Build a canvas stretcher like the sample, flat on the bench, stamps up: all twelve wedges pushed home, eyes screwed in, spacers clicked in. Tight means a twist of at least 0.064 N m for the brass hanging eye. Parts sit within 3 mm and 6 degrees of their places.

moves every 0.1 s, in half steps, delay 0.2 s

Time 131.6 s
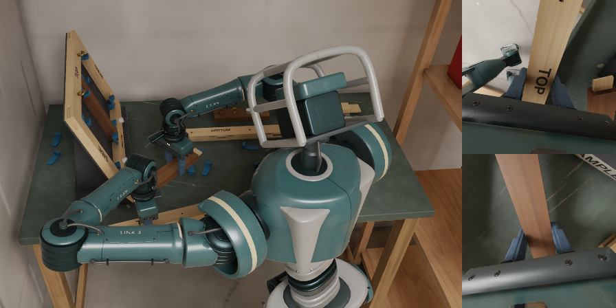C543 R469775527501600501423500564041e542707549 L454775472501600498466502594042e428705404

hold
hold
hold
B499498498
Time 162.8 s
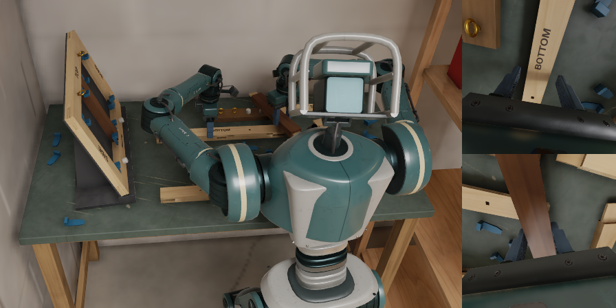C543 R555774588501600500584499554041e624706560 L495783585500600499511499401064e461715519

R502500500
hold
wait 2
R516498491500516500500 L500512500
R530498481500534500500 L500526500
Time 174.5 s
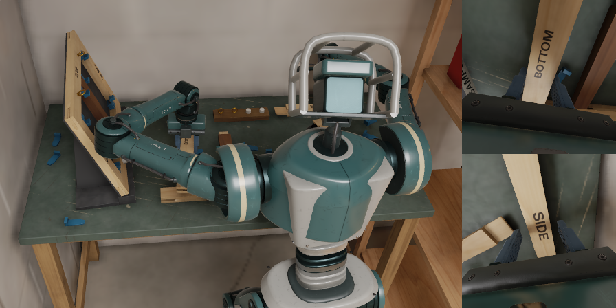C543 R592783624501600500488500599064e630716560 L478775550500600498600500499042e437709488

R500528500500500500460
R500518500500500500460
R500504500500500500460
R500500500500500500460
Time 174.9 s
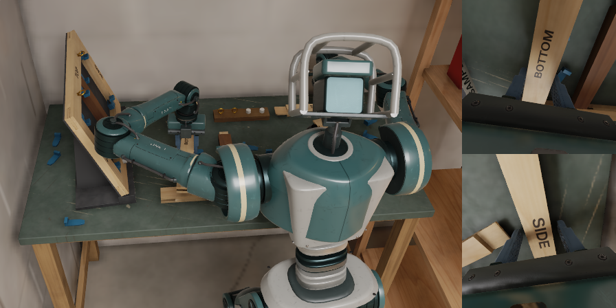C543 R591789624501600500488501599058e629719560 L478775550500600498600500499042e437709488

R500500500500500502460
R500500500500500502490
R500496500500500500490 L501498504502504500500
R500480500500502500490 L508498522502520500500
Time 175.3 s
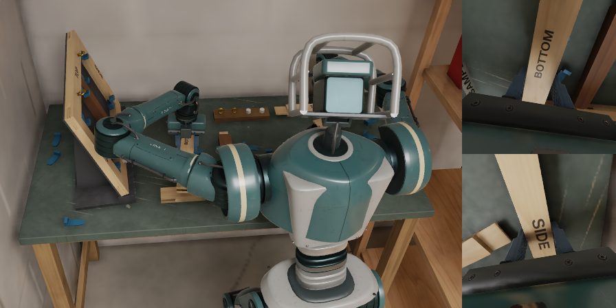C543 R591789624501600499488501599042e629720560 L478775550500600498600500499042e437709488

R500460500502508502500 L518500544500538500500
R502450500500526500500 L525500562500554500500
R500450498498544500500 L527498570502562500500
R498462500500554500500 L529498573502564500500
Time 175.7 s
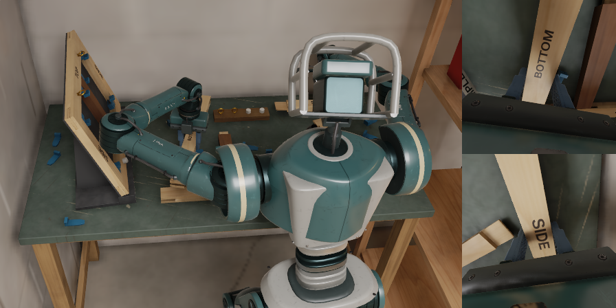C543 R592783624500600500494500600042e630718560 L481775557500600498598500478042e439709493

R500476500500556500500 L529498573502566500500
R500484500500548500500 L528498575502566500500
R500488500500538500500 L528498575502564500500
R500494500500522500500 L528500575502566500500
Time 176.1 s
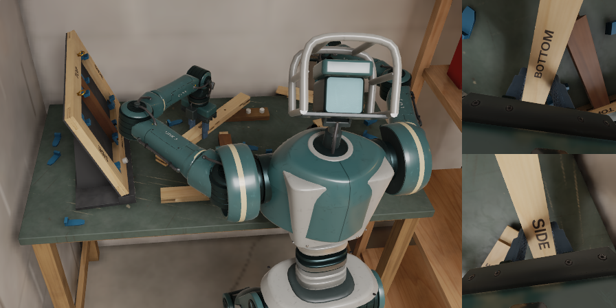C543 R592776624501600500534500594042e631713560 L487775573499600498575499433042e448710507

L529502573502566500500
L525516562502554500500
R500498498500500500500 L517530546502540500500
L509536526500524500500
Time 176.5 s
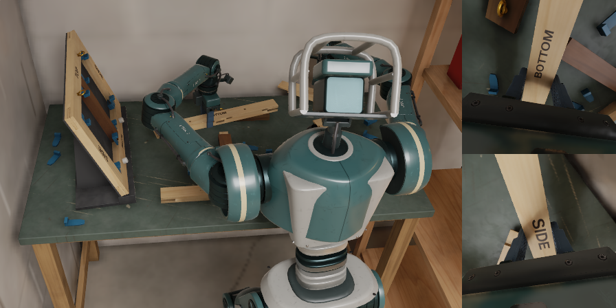C543 R591775624501600500546500589042e631713560 L493776587499600498539499408042e461712519

R500498500 L502534511
L500532502
L500530500
L500528500
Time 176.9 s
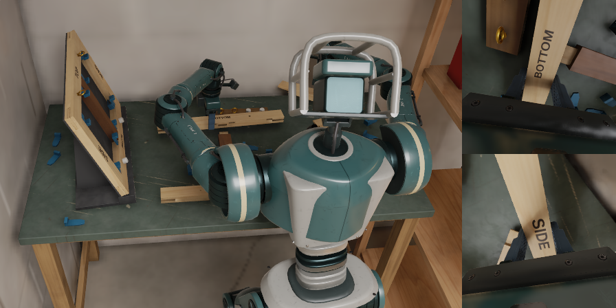C543 R592775624501600500547500588042e631713560 L496783594499600498519499402042e469716524

L500524498
L500514500
hold
hold
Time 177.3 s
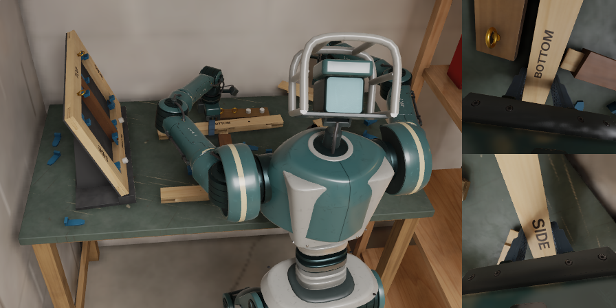C543 R591775624501600500546500589042e631713560 L496790594499600499520499402042e470720525

hold
L501504494
L502502488500502502500
L505502487
L504502491
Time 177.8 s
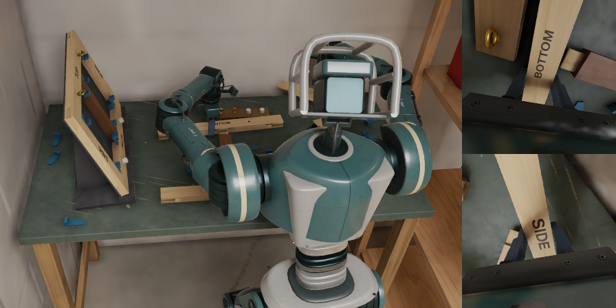C543 R591775624501600500546500589042e631713560 L496790593499600499520499402042e469720524

L505502497
L504502499500504500500
L505502495500510500500
L503502493500516500500e498494502
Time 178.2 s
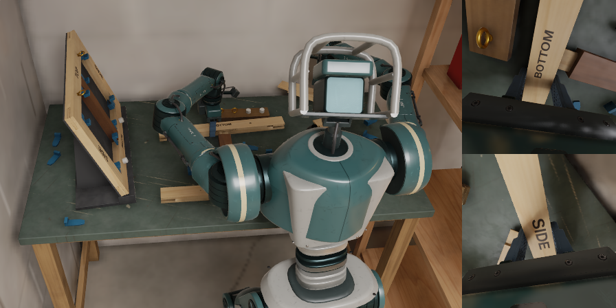C543 R591775624501600500546500589042e631713560 L497790592499600499519499402042e468719524

Re500492498 L501502496500512500500
hold
L500502500500504500500
hold
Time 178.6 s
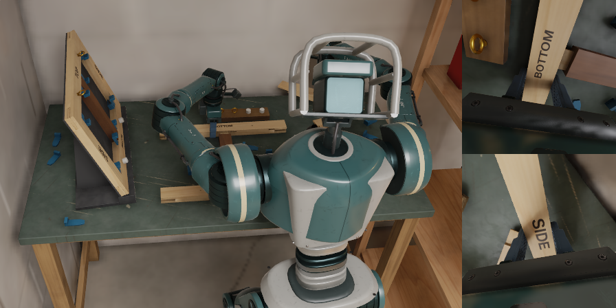C543 R592775624501600500547500588042e631712560 L497790591499600499512499401042e467719523

L500502498
L500502490
L499502484
L499502484
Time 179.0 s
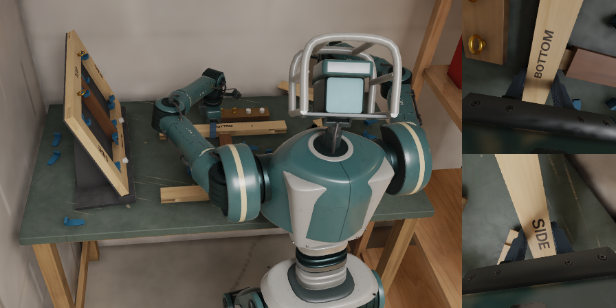C543 R592775624501600500546500589042e631712560 L497790590499600499511499401042e467719523

L498502487
hold
L500502498500498502512
hold
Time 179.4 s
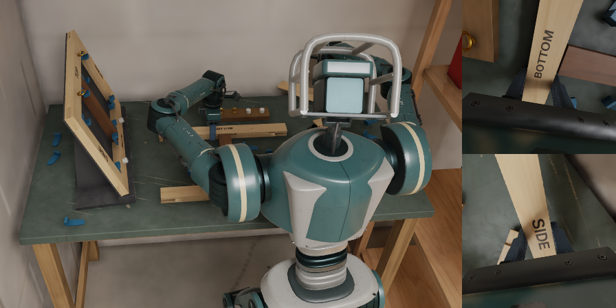C543 R592775624501600500546500589042e631712560 L497790587499600499510499401042e465718522

L500502500500500500500
hold
L500496500
L500476500
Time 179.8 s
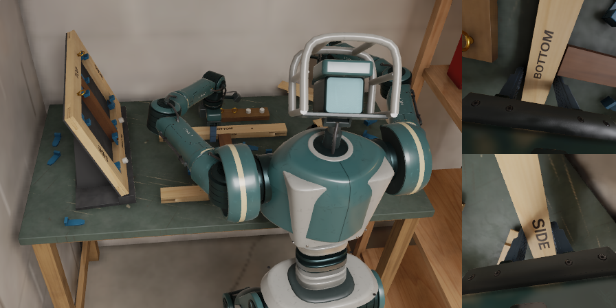C543 R591775624501600500546500589042e631712560 L497790587499600499511499401054e465718522

L504454501500498500500
L524444501500484500500
L553448502500466500500
L581468502500450500500
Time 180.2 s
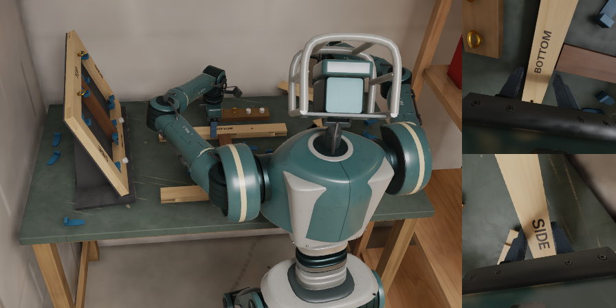C543 R591775624501600500546500589042e631712560 L498783587499600499513499401054e464716522

L600488501500438500500
L604496502500436500500
L606496502500432500500
L604498502500432500500
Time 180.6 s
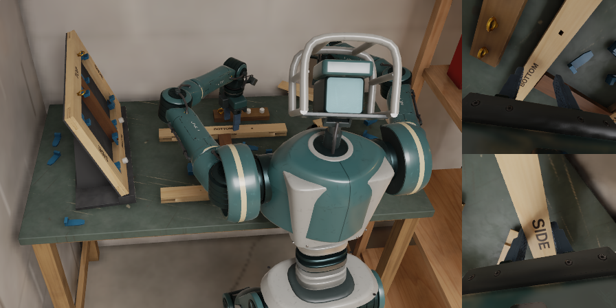C543 R592775624501600500547500589042e631712560 L514778588499600499545499411054e472712526

L606498502500434500500
L606498502500434500500
L601498503502436500500
L581500502502448500500
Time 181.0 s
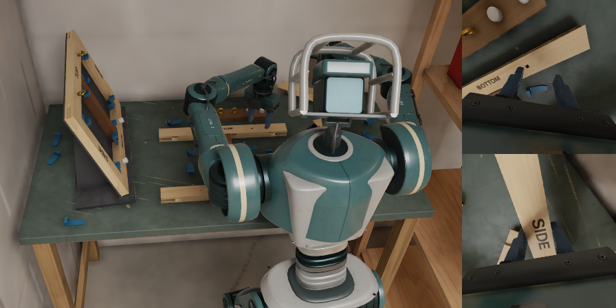C543 R591775624501600500546500589042e631712560 L540777588499600498587500450054e488712532

L559500499500462500500
L528500501500480498500
hold
hold
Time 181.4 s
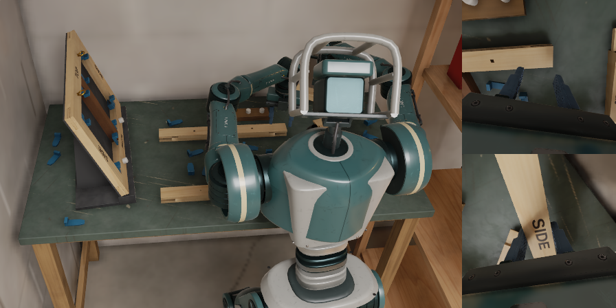C543 R592775624501600500546500589042e631712560 L556777588499600498599501483054e504713535

hold
R484500489 L475500501500480500510
R464500475 L448500504500458500500
R445498461 L421500507500436500500e440484492
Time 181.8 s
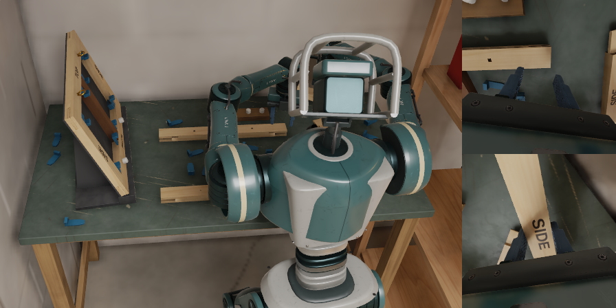C543 R591775624501600500547500588042e631712560 L556777588499600498599500486054e505713535

R430498450 L405500508500420500500e431482489
R423498444 L395498508502412500500e422488483
R421498446 L395500508500410500500
R423498446 L396500508500412500500
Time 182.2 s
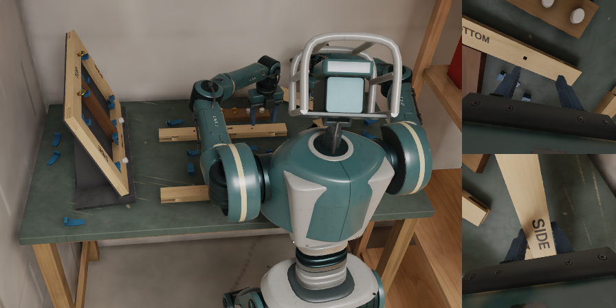C543 R578775614501600500547500588042e630710560 L538777590500600499592501538064e492710533

R427498447 L401500507500416502500
R441498458 L417498506500430502500
R459500472 L440498505500450500500
R480500486 L469500502500474500500
